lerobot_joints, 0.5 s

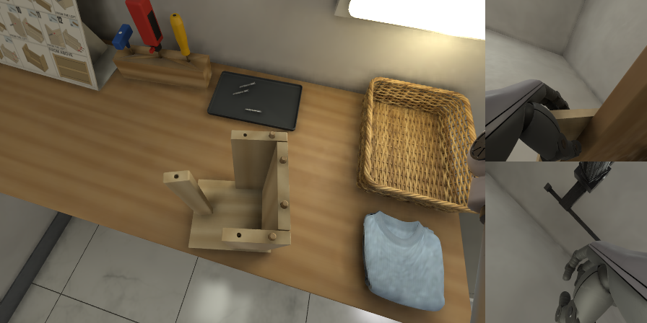R joints 86 29 120 6 -57 0, 367 -413 1496, 86 -34 38, -32 22 92, 8, tips 15 30 108, 22 62 110, 5 43 74, -11 40 66, -27 38 59. L joints 3 61 20 -143 -80 -134, 393 786 788, 97 25 0, 0 0 -100, 40, tips 15 -19 125, 23 -74 125, 5 -74 125, -13 -74 122, -34 -75 109. Torso joints 203. Base. Head 0 66. Camera 220 0 1293, 41 0 -91, 0 -100 0
{"right_j1.pos": 85.8, "right_j2.pos": 28.7, "right_j3.pos": 120.3, "right_j4.pos": 5.9, "right_j5.pos": -57.2, "right_j6.pos": 0.1, "right_grip.pos": 8, "right_thumb_x.pos": 15.3, "right_thumb_y.pos": 29.7, "right_thumb_z.pos": 107.9, "right_index_x.pos": 22.3, "right_index_y.pos": 62.4, "right_index_z.pos": 109.6, "right_middle_x.pos": 5.0, "right_middle_y.pos": 43.3, "right_middle_z.pos": 74.1, "right_ring_x.pos": -11.3, "right_ring_y.pos": 40.3, "right_ring_z.pos": 65.9, "right_little_x.pos": -27.0, "right_little_y.pos": 37.6, "right_little_z.pos": 59.1, "left_j1.pos": 3.0, "left_j2.pos": 61.0, "left_j3.pos": 19.8, "left_j4.pos": -143.1, "left_j5.pos": -79.6, "left_j6.pos": -134.4, "left_grip.pos": 42, "left_thumb_x.pos": 15.4, "left_thumb_y.pos": -19.1, "left_thumb_z.pos": 124.8, "left_index_x.pos": 22.9, "left_index_y.pos": -74.1, "left_index_z.pos": 125.1, "left_middle_x.pos": 5.0, "left_middle_y.pos": -74.2, "left_middle_z.pos": 125.1, "left_ring_x.pos": -13.2, "left_ring_y.pos": -74.5, "left_ring_z.pos": 121.9, "left_little_x.pos": -34.0, "left_little_y.pos": -75.3, "left_little_z.pos": 109.2, "t1.pos": 202.7, "forward.pos": 0.0, "left.pos": 0.0, "turn_left.pos": 0.0, "pan.pos": 0.0, "tilt.pos": 65.9}

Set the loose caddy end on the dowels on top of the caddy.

{"right_j1.pos": 85.8, "right_j2.pos": 28.7, "right_j3.pos": 120.3, "right_j4.pos": 5.9, "right_j5.pos": -57.1, "right_j6.pos": 0.1, "right_grip.pos": 8, "right_thumb_x.pos": 15.4, "right_thumb_y.pos": 29.8, "right_thumb_z.pos": 107.9, "right_index_x.pos": 22.4, "right_index_y.pos": 62.2, "right_index_z.pos": 109.7, "right_middle_x.pos": 5.0, "right_middle_y.pos": 43.3, "right_middle_z.pos": 74.2, "right_ring_x.pos": -11.3, "right_ring_y.pos": 40.3, "right_ring_z.pos": 66.0, "right_little_x.pos": -27.5, "right_little_y.pos": 38.0, "right_little_z.pos": 58.3, "left_j1.pos": 11.2, "left_j2.pos": 60.2, "left_j3.pos": 12.9, "left_j4.pos": -150.9, "left_j5.pos": -81.5, "left_j6.pos": -131.4, "left_grip.pos": 42, "left_thumb_x.pos": 15.1, "left_thumb_y.pos": -18.3, "left_thumb_z.pos": 124.8, "left_index_x.pos": 22.8, "left_index_y.pos": -73.8, "left_index_z.pos": 125.3, "left_middle_x.pos": 5.0, "left_middle_y.pos": -74.0, "left_middle_z.pos": 125.2, "left_ring_x.pos": -13.7, "left_ring_y.pos": -74.3, "left_ring_z.pos": 121.8, "left_little_x.pos": -33.8, "left_little_y.pos": -75.2, "left_little_z.pos": 109.1, "t1.pos": 202.7, "forward.pos": 0.0, "left.pos": 0.0, "turn_left.pos": 0.0, "pan.pos": 0.0, "tilt.pos": 65.9}
